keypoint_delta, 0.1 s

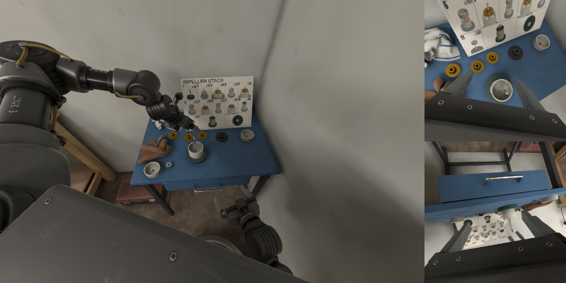R 73 586 210, -34 47 82, -92 0 -38, 110. L -112 473 491, 29 84 45, 85 -1 -53, 94. Base. Head 18 50. Camera 1456, 0 77 64, 100 0 0

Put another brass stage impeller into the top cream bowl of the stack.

R500500500 L472505535507499474529498504 B500500500
